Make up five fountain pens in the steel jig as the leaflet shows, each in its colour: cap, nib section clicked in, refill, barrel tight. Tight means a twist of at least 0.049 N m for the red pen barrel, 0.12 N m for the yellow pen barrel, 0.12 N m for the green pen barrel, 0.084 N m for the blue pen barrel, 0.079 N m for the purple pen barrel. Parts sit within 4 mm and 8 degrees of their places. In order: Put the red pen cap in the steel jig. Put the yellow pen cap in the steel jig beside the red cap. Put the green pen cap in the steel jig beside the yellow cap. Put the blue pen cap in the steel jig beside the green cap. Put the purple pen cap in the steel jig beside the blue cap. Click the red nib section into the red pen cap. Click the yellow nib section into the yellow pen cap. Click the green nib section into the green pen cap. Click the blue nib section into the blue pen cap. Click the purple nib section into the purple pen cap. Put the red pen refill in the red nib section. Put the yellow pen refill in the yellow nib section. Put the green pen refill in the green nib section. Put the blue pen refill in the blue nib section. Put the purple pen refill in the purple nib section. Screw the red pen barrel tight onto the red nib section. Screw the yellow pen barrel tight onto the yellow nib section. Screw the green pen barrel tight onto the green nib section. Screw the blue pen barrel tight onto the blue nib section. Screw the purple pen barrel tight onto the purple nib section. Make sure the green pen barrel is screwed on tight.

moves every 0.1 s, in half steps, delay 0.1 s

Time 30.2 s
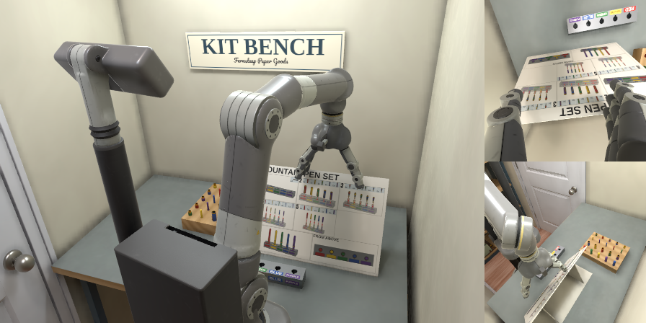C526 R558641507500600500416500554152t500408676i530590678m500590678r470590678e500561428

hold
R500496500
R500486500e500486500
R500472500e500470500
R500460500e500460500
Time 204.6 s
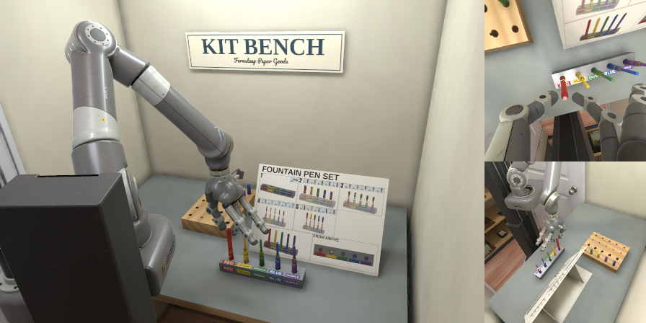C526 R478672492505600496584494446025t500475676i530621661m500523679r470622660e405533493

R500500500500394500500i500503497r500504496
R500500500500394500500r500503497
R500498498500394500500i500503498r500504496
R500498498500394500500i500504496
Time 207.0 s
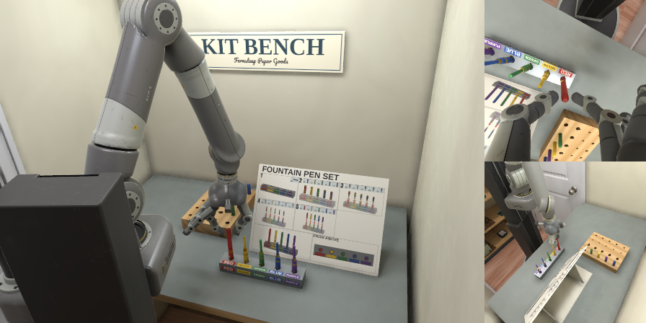C526 R478674492494600501400494501021t500476676i530625657m500520678r470617663e452516462

Rt500505500m500495500
Rt500505500m500495500
Rt500505500m500494500
Rt500503499i500499501m500495498
Rt500507497i500494505m500487494r500501499
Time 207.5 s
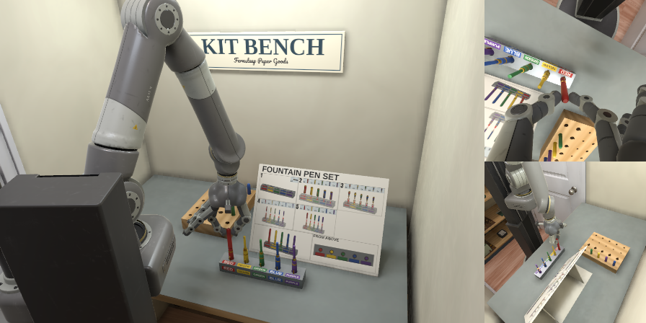C526 R478674492494600501400494501011t500481676i530625657m500516679r470620661e452516463

R500500498500504500500t500512494i500493506m500480490r500497502
R500502498500526500500t500513494i500492506m500480490r500494505
R500502500500554500500t500514495i500492506m500479491r500495504e487502511
R498502500500582500500t500513495i500492506r500496502
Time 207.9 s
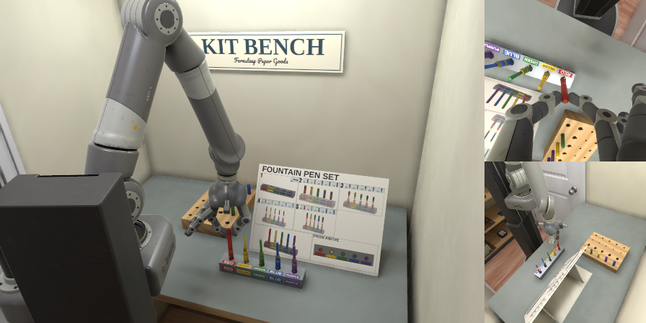C526 R478675491494600501401494510008t500482675i530618662m500514678r470613666e452516463

R498500500500602500500i500492505r500497502
R500500500500612500500i500492505r500497502
R500500500500614500500i500492505r500494504
R498500500500612500500i500492505r500496503e466502523
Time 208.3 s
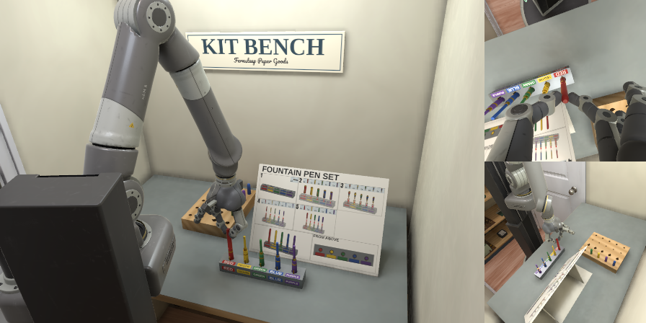C526 R478675492496600505433494574008t500482675i530608669m500514678r470609669e447516466

R498500500500612500500i500492505
R500500500500612500500
R500500500500612500500i500496502r500502499
R498500500500610500500e447514535
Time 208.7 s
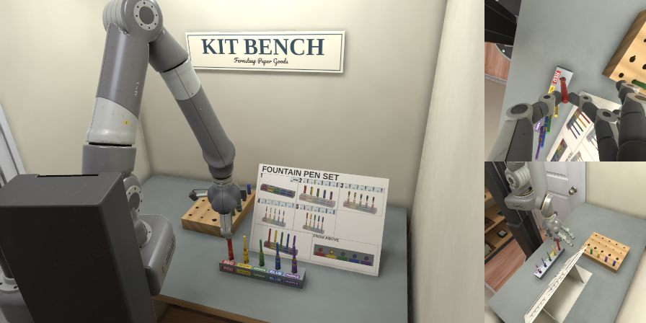C526 R478675492501600506503494600008t500482675i530600674m500514678r470606672e439516471

R498500500500608500500
R498500502500608500500
R500500502500608500500
R500500500500606500500i500499500e432536550
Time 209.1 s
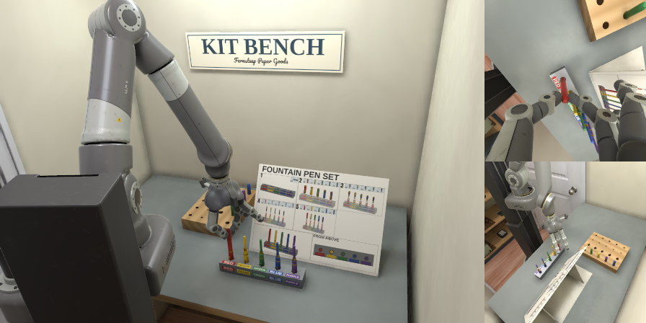C526 R478675492505600503584494554008t500482675i530597676m500514678r470606671e427520479

R500502500498606498500
R500502502498608498500
R500500502500608500500i500499500
R502500500502608500500
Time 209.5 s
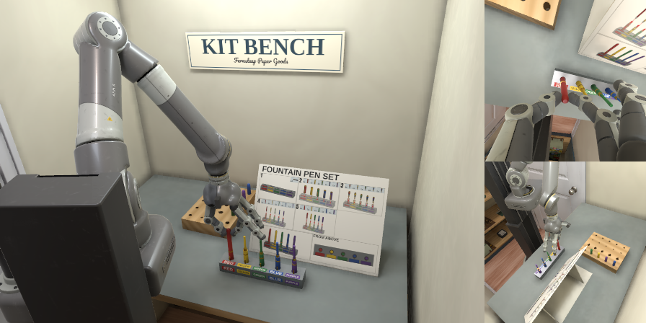C526 R478675492506600497597493475008t500482675i530596676m500514678r470606672e412529490

R502500498500610500500
R500500500500606500500
R500502502500594500500
R500502500500580500500
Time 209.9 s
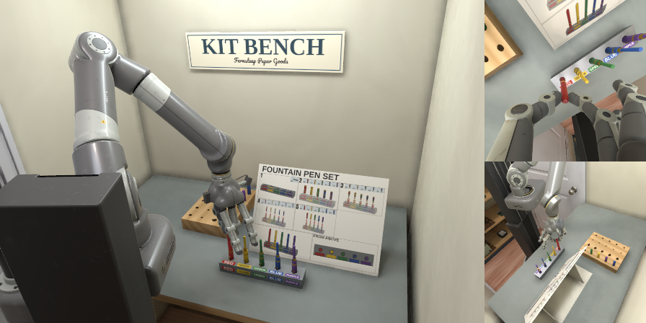C526 R478675492503600494546494412008t500482675i530595676m500514678r470606672e402541499

R500500500500568500500
R500500500500556500500
R502502500500548500500
R502502500500538500500
